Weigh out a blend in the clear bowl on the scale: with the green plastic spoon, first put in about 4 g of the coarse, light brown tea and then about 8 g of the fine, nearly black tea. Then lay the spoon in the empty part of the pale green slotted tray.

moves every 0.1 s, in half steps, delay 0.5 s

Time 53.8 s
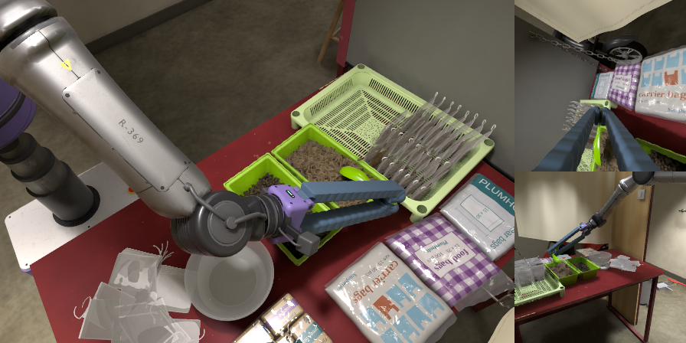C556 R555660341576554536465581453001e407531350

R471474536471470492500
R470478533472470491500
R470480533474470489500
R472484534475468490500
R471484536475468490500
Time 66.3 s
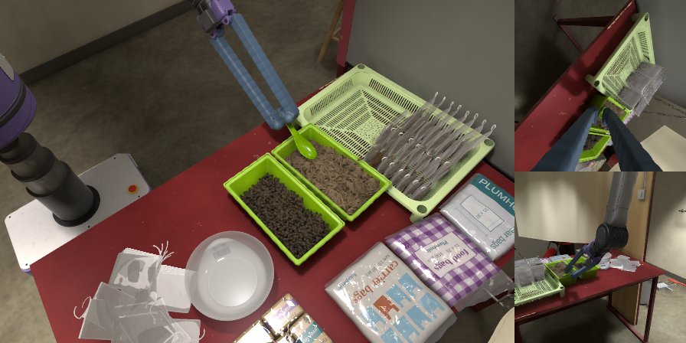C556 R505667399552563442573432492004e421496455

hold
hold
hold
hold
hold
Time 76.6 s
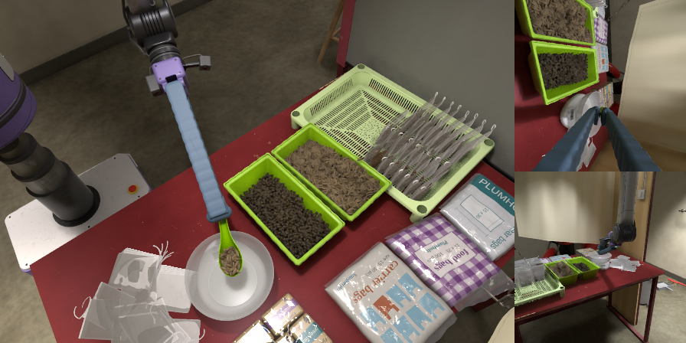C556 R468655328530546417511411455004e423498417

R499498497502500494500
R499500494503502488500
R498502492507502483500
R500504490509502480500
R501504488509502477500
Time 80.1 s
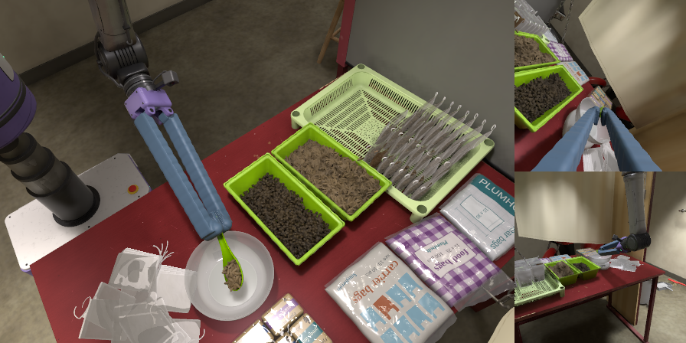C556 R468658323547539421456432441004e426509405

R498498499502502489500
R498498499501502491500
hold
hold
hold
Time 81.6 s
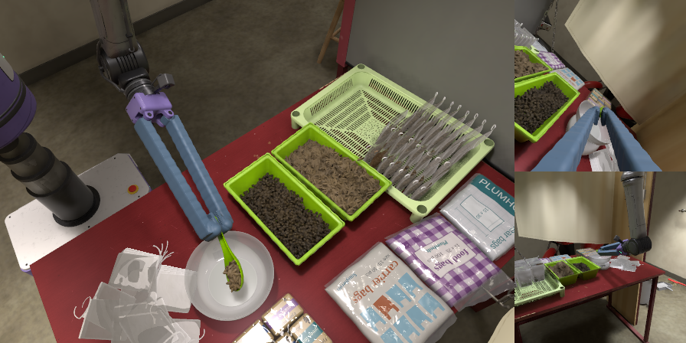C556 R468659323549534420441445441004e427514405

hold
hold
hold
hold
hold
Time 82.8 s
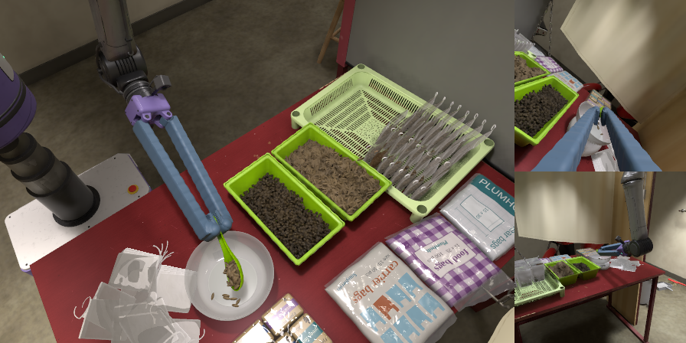C556 R467659323550533420439447441004e428516405

R499498502
hold
hold
hold
R498498499502502497500
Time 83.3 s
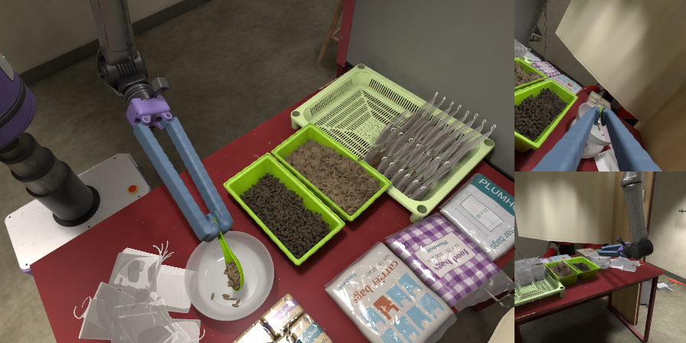C556 R467659323550530419434453441004e429519405

R498498499503502492500
R498498499501502491500
R497498498502502489500
R498498499504502491500
R498498499503502492500
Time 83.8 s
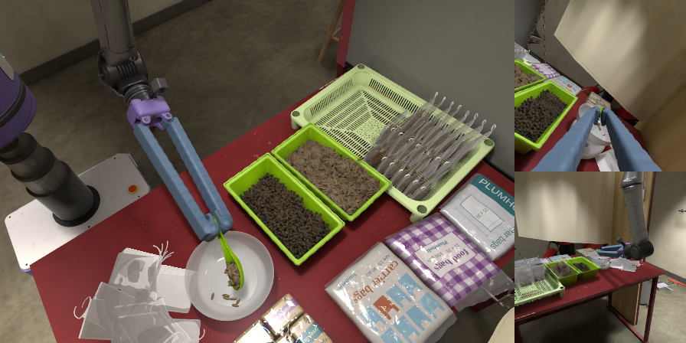C556 R467659323551530419433455441004e429520405

R498498499501502496500
hold
hold
hold
hold
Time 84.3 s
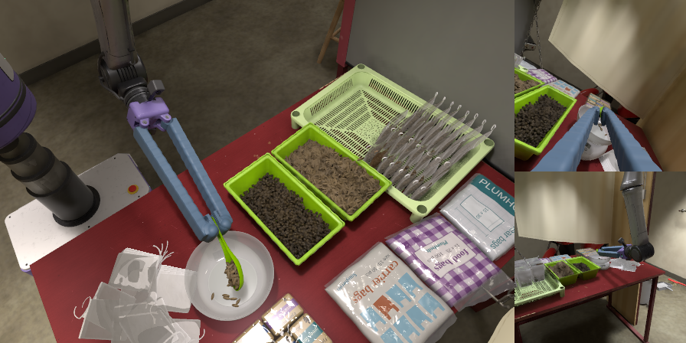C556 R467659323551528419428463442004e429523405

hold
hold
hold
hold
hold
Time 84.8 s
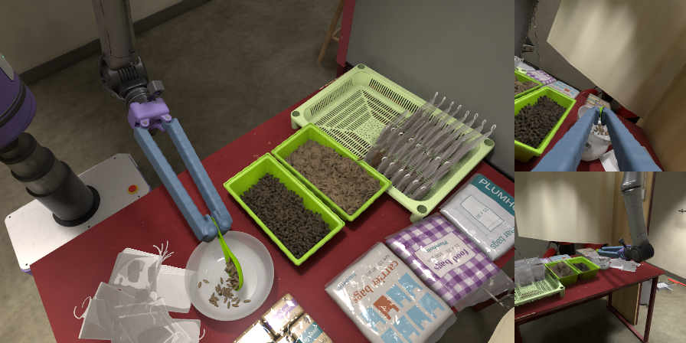C556 R467659323551527418428463442004e429523405

hold
R499496497498498506500
R499494497495496514500
R499492497491496520500
R502490497489496524500
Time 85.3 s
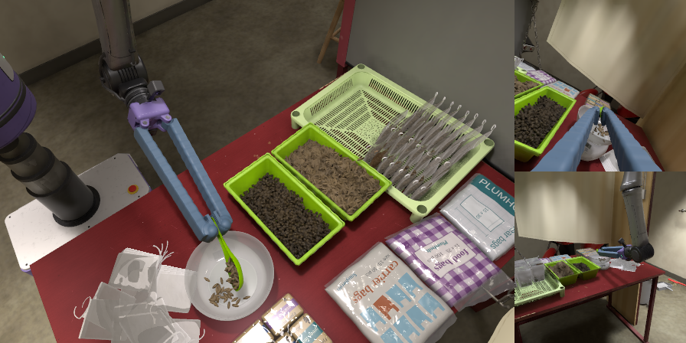C556 R467659323551527418428462442004e429523405

R502490497488494528500
R501490496490494529500
R501492491490494529500
R503492485488496528500
R503494471490498522500
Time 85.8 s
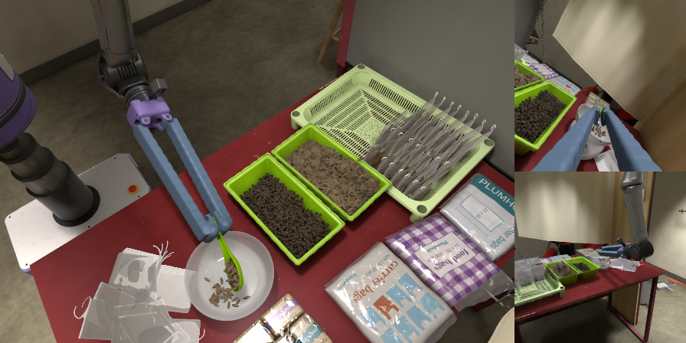C556 R468658322550529418436449443004e429520405

R504494455492500519500
R506496438493504514500
R506498431494506513500
R507498430495506511500
R505498429495506511500
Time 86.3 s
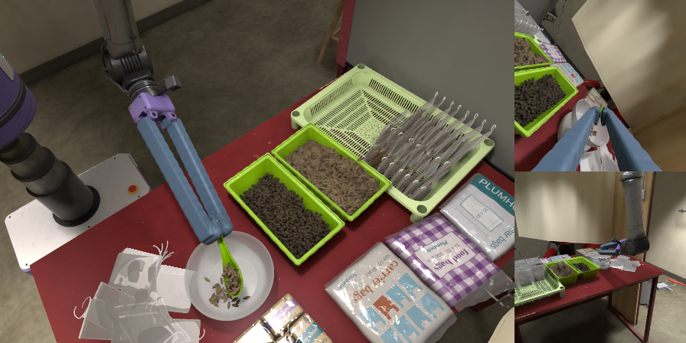C556 R468657319545533417454429447004e427514404

R506498431493506510500
R506500438494506508500
R506500448495504507500
R503498461497502505500
R500498478
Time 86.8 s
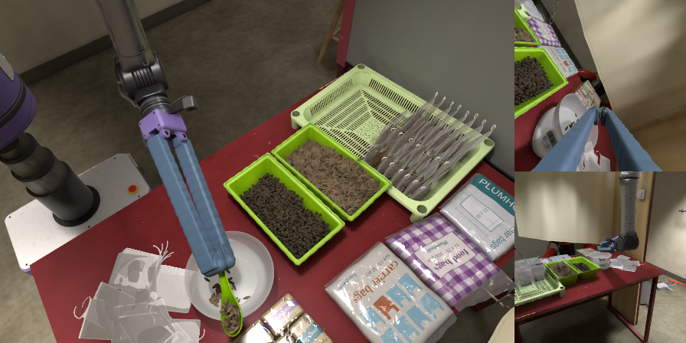C556 R470657300536533413461420454004e424514394

R500498493499500502500
hold
hold
hold
hold
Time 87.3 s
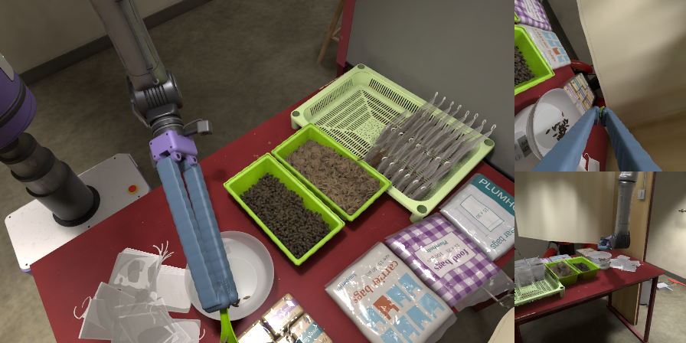C556 R472657288531531410464416458004e423517387

R501496503
R506494519502498501500
R515492539502494504500
R523490555501492506500
R526488564503490507500
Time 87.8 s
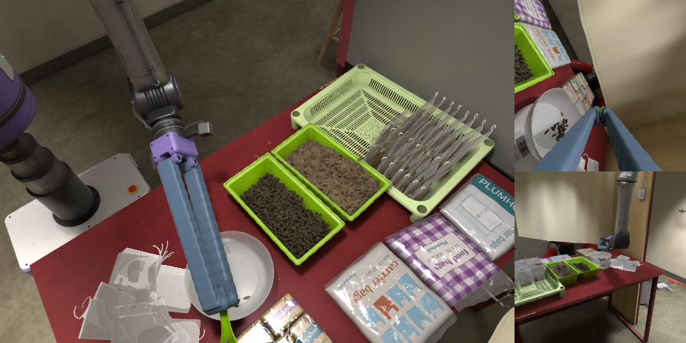C556 R472657288531531410465416459004e423517387

R531486575504488508500
R533484579504488508500
R534490581504488505500
R537492584503488502500
R537494588504486501500
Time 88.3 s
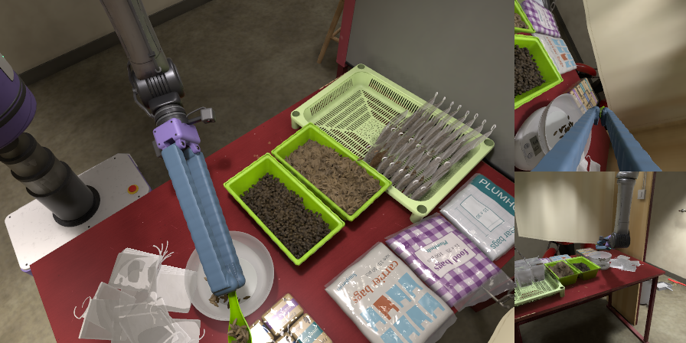C556 R478655301536534413471415455004e424513395

R537498588504486501500
R538500586506486499500
R538498586506486499500
R538498586504484498500
R538498586504484498500
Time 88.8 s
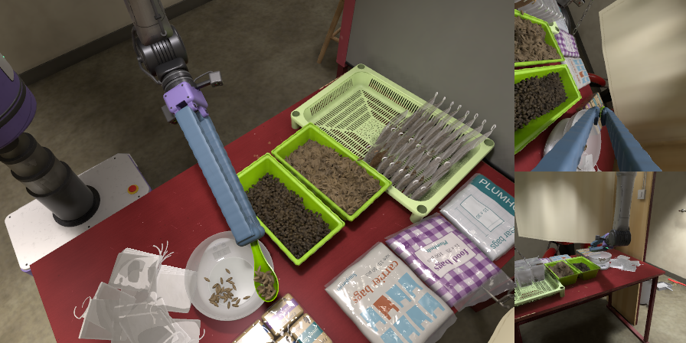C556 R487653322543538418479416450004e426506410

R538500586506486499500
R538498586506486499500
R538498586504486498500
R537500584505486496500
R532502573508488491500
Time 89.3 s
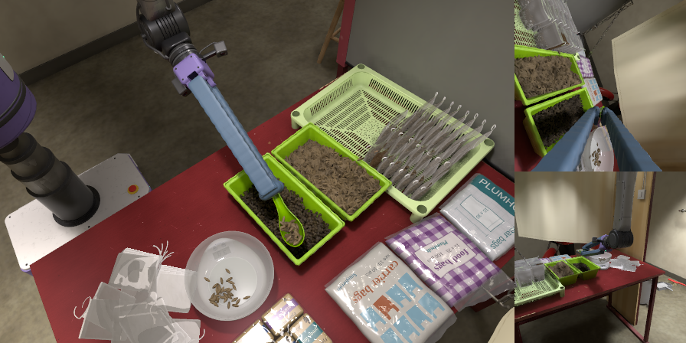C556 R497654346554540426485418445004e426504424

R528504562512492486500
R522506546516496480500
R514508536520500475500
R511510530519502472500
R511510527520504470500
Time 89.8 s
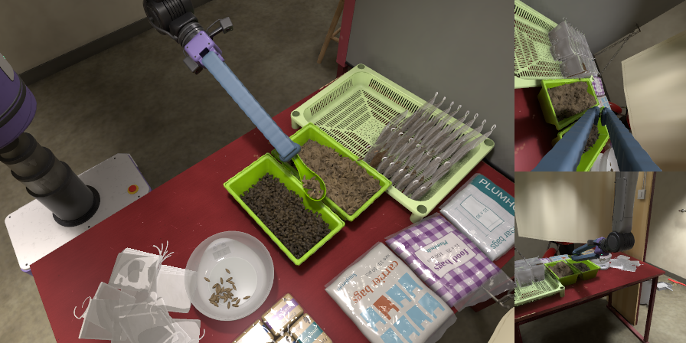C556 R508655371564541435488422439004e426503437

R511512527521504469500
R511512527520504470500
R510510524519504472500
R509510523518504474500
R506508519515502479500
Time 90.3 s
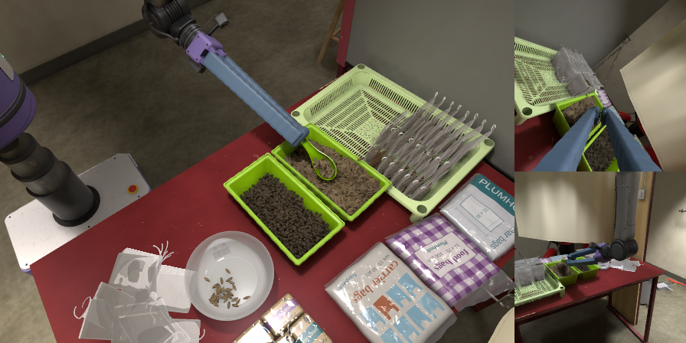C556 R512658380572536440472437428004e428511441

R504506515511502483500
R503502507507500490500
hold
R498496499
hold
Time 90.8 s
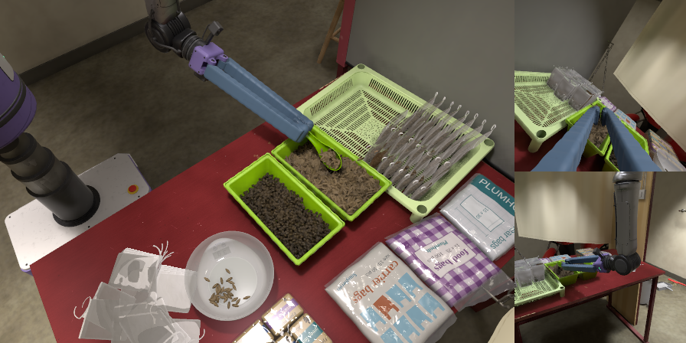C556 R515662386577528443456460420004e431523446

R498496499
hold
hold
hold
R499498497
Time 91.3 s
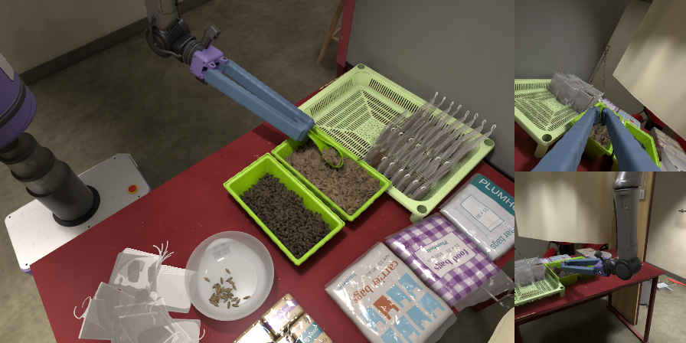C556 R515662387578527444454464419004e431525446

hold
hold
hold
R497496501502502497500
R496496499505502493500
R497498501505504489500
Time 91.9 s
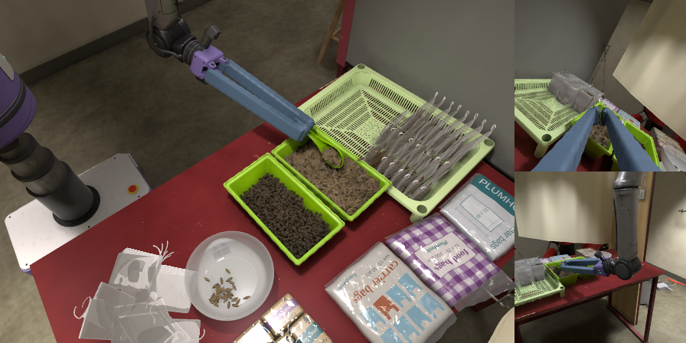C556 R516662387578527444454464419004e432526446

R498498499507504490500
R498498499507502490500
R497496501506502492500
R498498499
hold
hold
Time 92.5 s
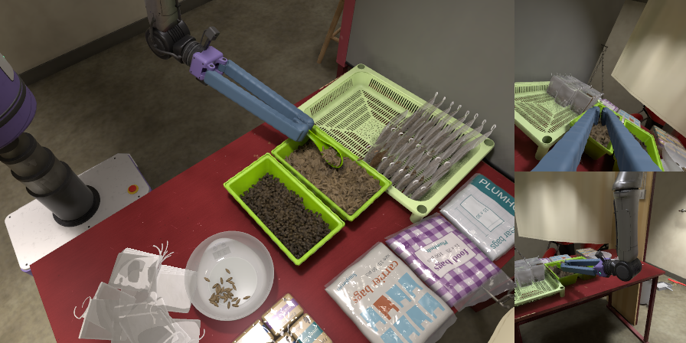C556 R515662387578524443450470419004e432528447

hold
hold
R498496499
hold
R497496501
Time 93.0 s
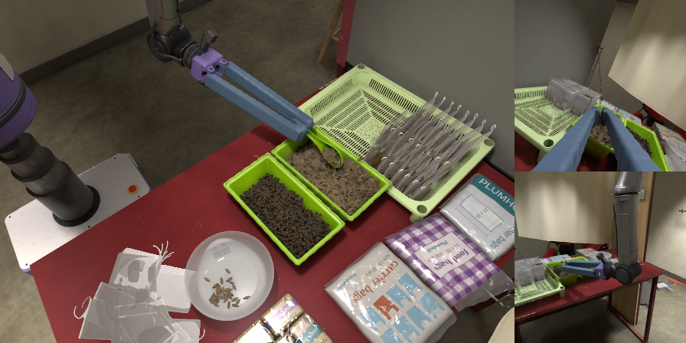C556 R515663387579523443448474419004e432530447

hold
hold
hold
hold
R500496500502500497500
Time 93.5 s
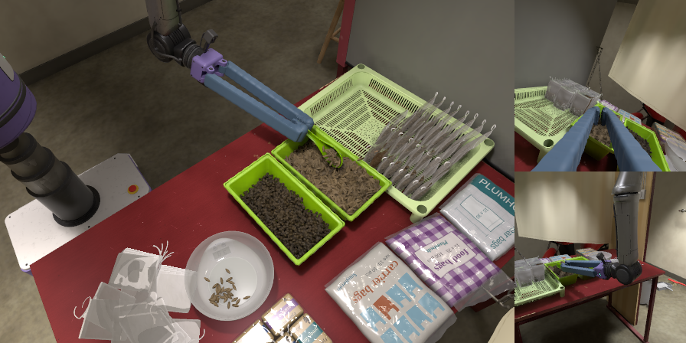C556 R515663387579523443448474418004e432530447

R500496500503502495500
R499498497505502493500
R498498499506502492500
R500498500505502493500
R500498500503502495500
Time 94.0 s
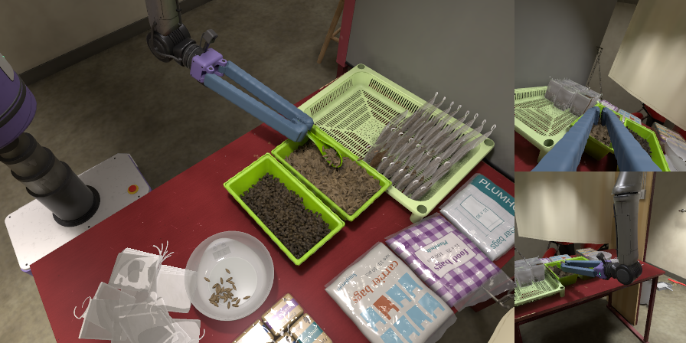C556 R515662387579523443448474418004e432530447

R498498499502500497500
hold
hold
hold
R498498499501502498500
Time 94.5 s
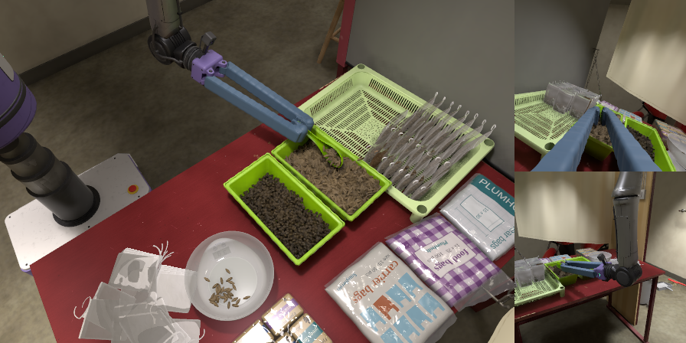C556 R515663387579520442445481419004e432533448

R498498499502502497500
R500498500505502496500
R500498500505502496500
R498496499503502495500
R497496501503500495500
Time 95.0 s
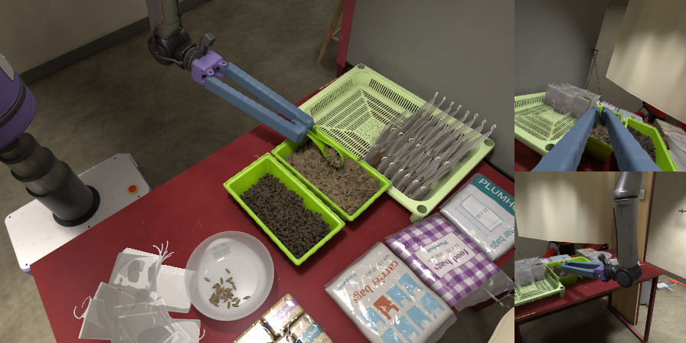C556 R515663387579520442445482418004e432533448

hold
R498496499
hold
hold
hold
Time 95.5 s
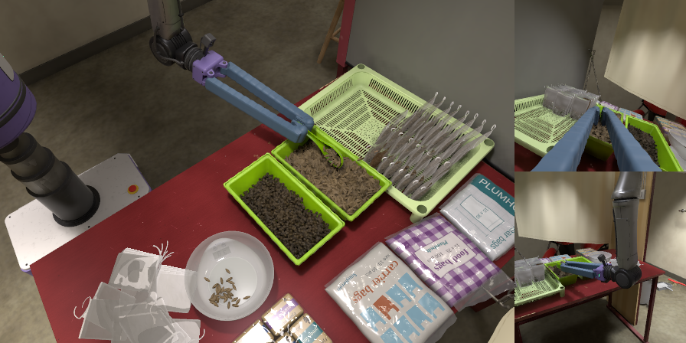C556 R515663387579519442443487419004e433534449

hold
hold
hold
hold
hold
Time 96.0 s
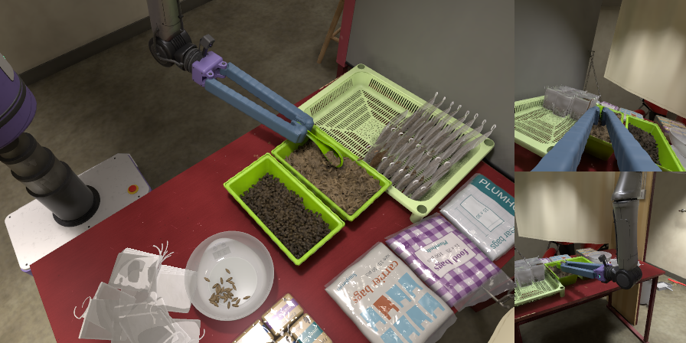C556 R515663387579519442443488419004e433534448

hold
R498496499501502498500
R498498499503502495500
R500498500503502495500
R501498498502502494500
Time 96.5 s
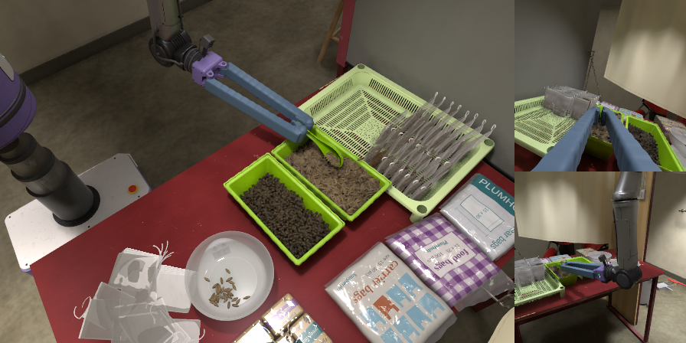C556 R515663387579519442443488419004e433534448

R498496499503502492500
hold
R498498499502500497500
hold
R498498499500500500500
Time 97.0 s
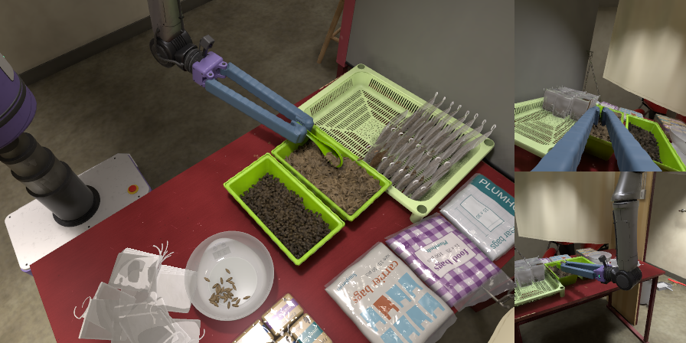C556 R515663387579518441442491419004e433536449

hold
hold
R498496499501500498500
R497496498505502496500
R497498498505502496500
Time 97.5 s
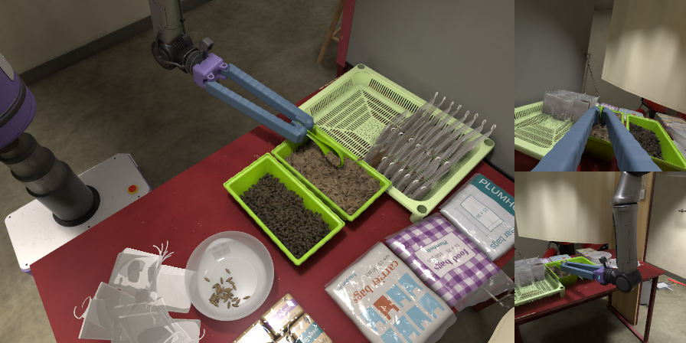C556 R515663387579516441441495419004e433538449

R498498499503502495500
hold
hold
hold
R498496499502500497500
R498496499503500495500
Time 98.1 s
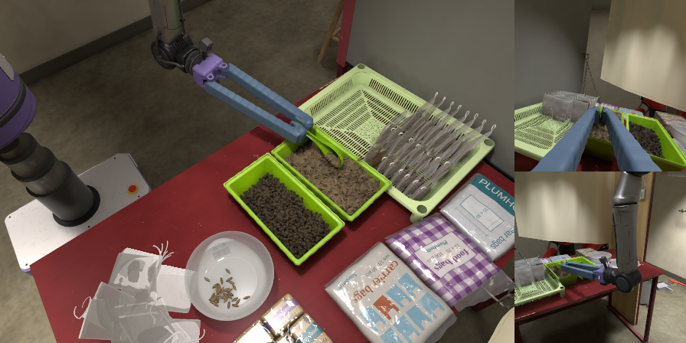C556 R515663387579515440440499420004e433538450

R500496500505502493500
R499496502505502493500
hold
hold
hold
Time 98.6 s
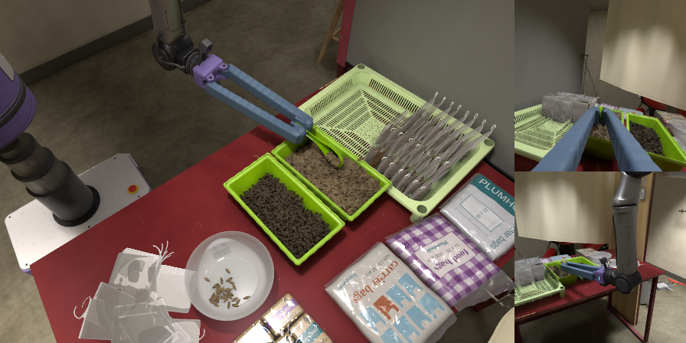C556 R515663387579515440440501420004e433539450

hold
hold
hold
hold
R497496498497496508500
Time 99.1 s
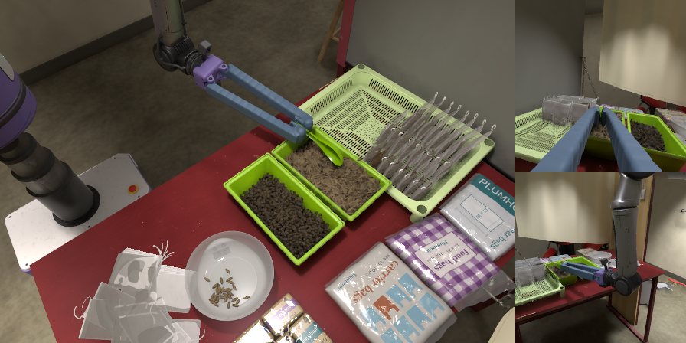C556 R515663388579513440439505421004e433540451

R494494498493492514500
R492492502490488522500
R491494503487486525500
R492492502487486530500
R493492500486484531500
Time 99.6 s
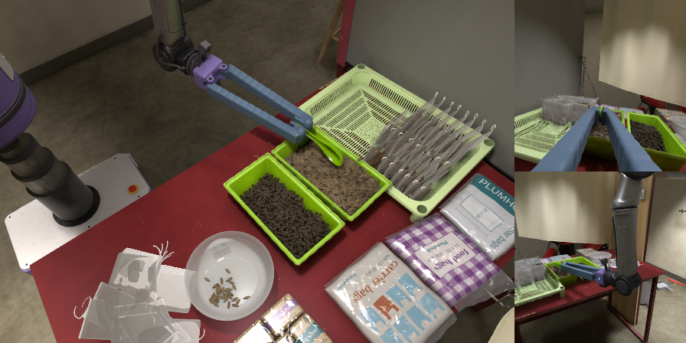C556 R515663388579514441440502420004e433539450

R493490503485482533500
R493490503485482533500
R493490503485484533500
R495490504486484531500
R497490505485484533500
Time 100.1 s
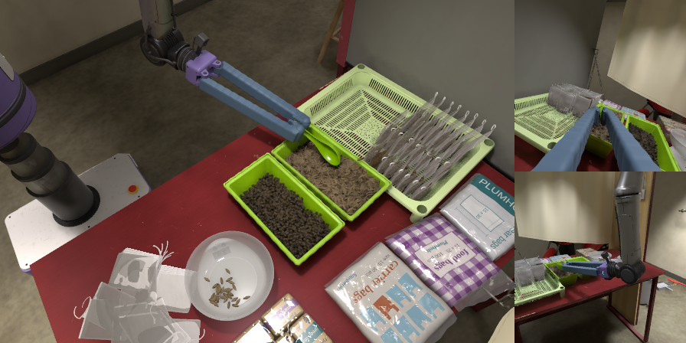C556 R513662388581527449453479414004e432525442

R498490503485482533500
R497490505485482533500
R498490506485484533500
R501490506485484533500
R501490506485484533500
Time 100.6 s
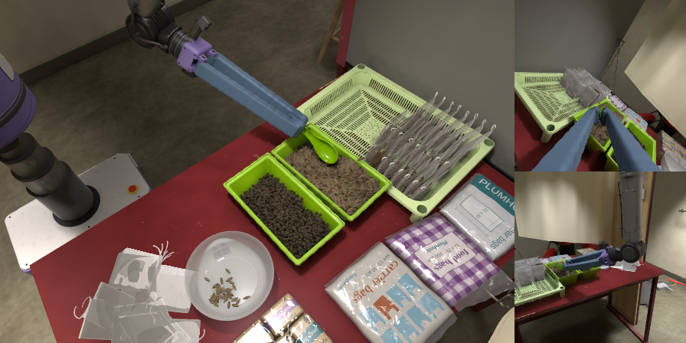C556 R512661389579542455474457414004e427505435

R501490506486484534500
R502490508485484533500
R502492508486484531500
R504492508486484531500
R504494508487484530500
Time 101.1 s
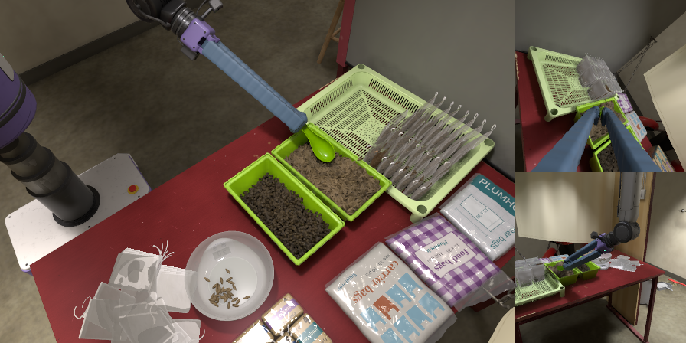C556 R512659391570558459504440420004e420488433

R503494509487486525500
R505500506488488521500
R507508500491490516500
R508514496493494510500
R508516488
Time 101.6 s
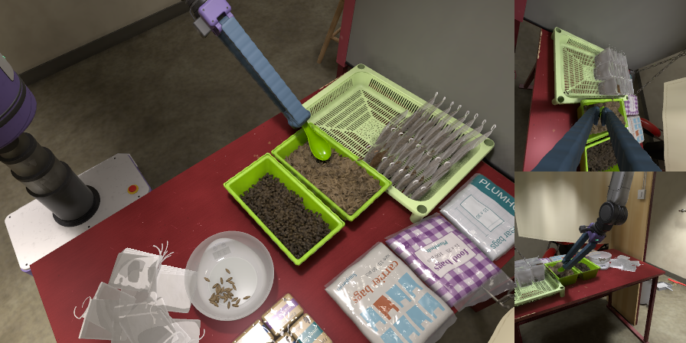C556 R513657393556572460534435432004e415479434

R510514485497498498500
R511512483496498495500
R509506484493500493500
R508500488491500492500
R506496492490500490500
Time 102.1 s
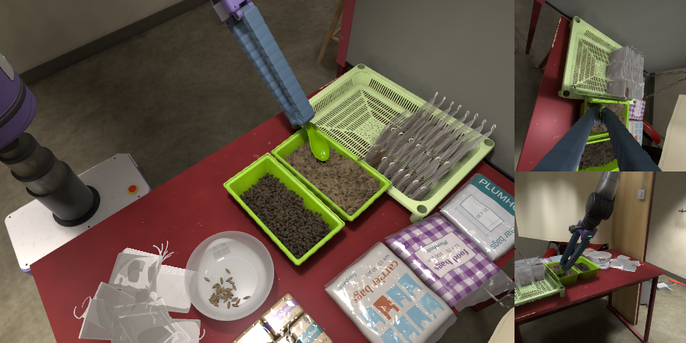C556 R515660393548577458550437441004e417482436

R501492496488500489500
R497486498491502484500
R496482499496506481500
R494484501501510477500
R493486500506512473500
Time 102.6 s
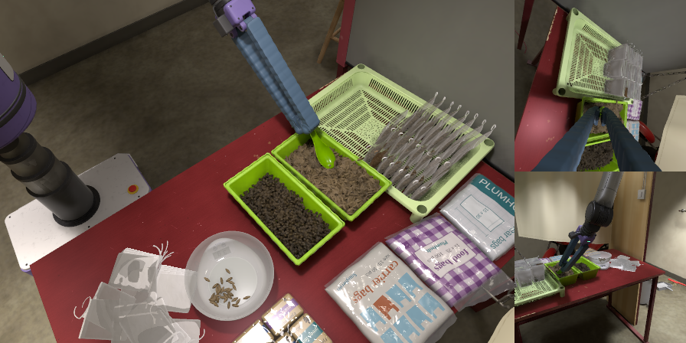C556 R518663390552572454547431445004e420487436

R494488501510512471500
R496490499512510472500
R494490501510508475500
R494492501508508481500
R497494501506506487500
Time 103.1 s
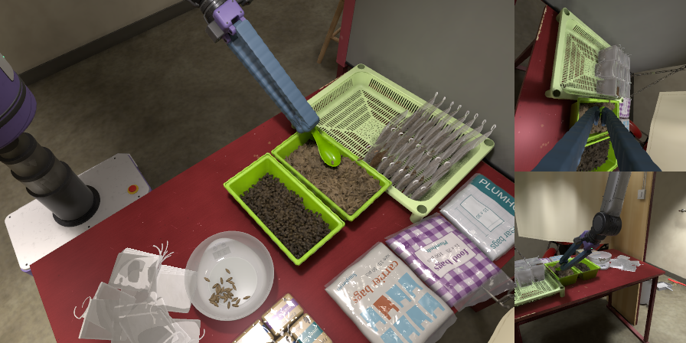C556 R517660390561561449531423445004e421492441

hold
hold
hold
hold
hold
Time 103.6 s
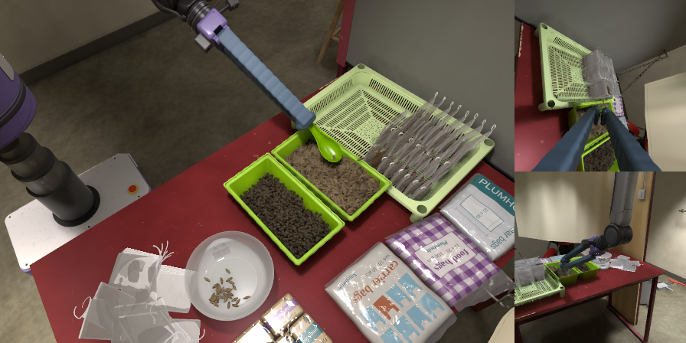C556 R516658390569551449509424435004e423497442

hold
R496496499499498509500
R494496501499494516500
R492496504500492524500
R492500504501490530500
R493500507501488534500
R493498507500488536500
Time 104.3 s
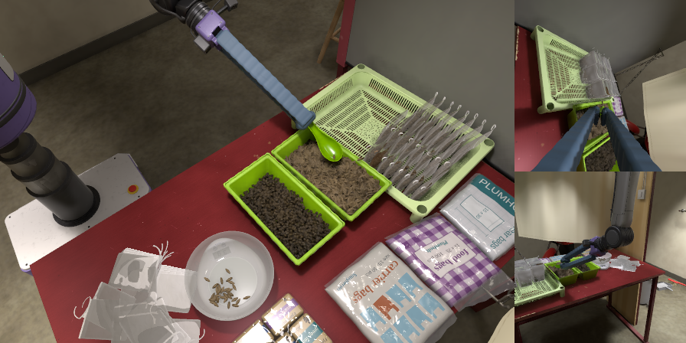C556 R516658391568552449510424436004e423496442

R495500507500488532500
R501504506501490527500
R506512499500492517500
R509516494502496508500
R508518488499498502500
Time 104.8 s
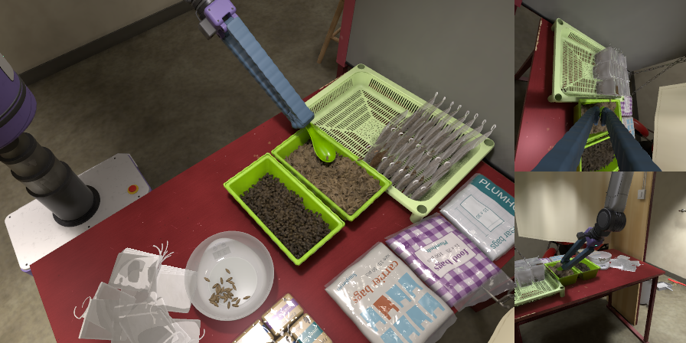C556 R514658392555570455539431439004e418484438

R507516486497498498500
R510510485495498497500
R510504485493500495500
R509500487492500494500
R507496490491500492500
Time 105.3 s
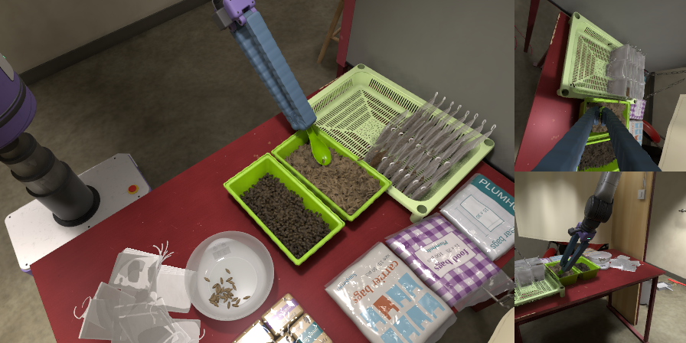C556 R516662391548577457549436441004e418484435

R502492494491502489500
R499486497490502486500
R496484499492504483500
R496482499499508480500
R494482501505510475500
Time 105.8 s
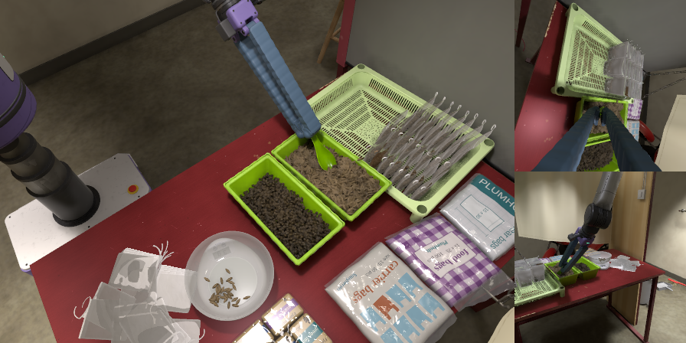C556 R518664388551572453547431445004e420489436

R494482501509510472500
R494484501509510472500
R494486501511510474500
R494488501509508477500
R496490499507508483500
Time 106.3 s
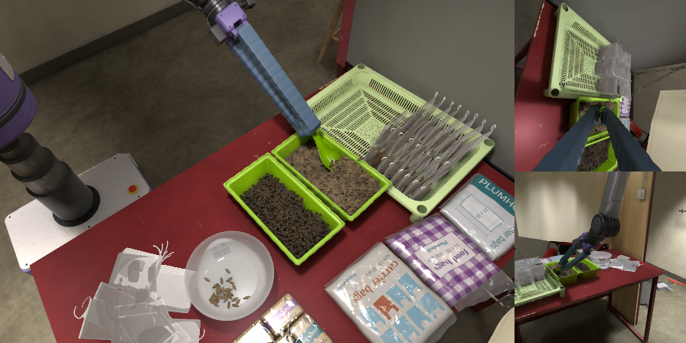C556 R518661388560561448531423445004e422493440

R498492499504504491500
hold
hold
hold
hold
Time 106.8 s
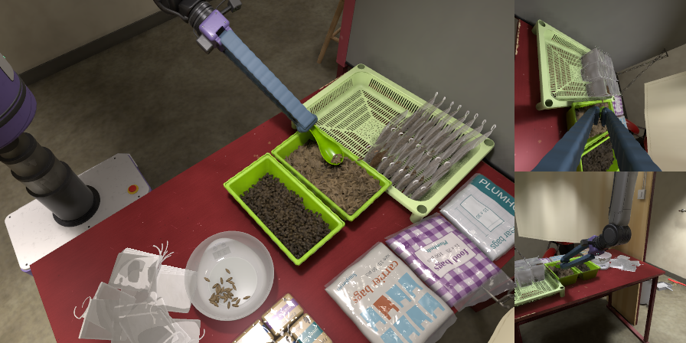C556 R517658389568551448509424436004e424497441

R498496499
hold
hold
hold
R491492489493502503500
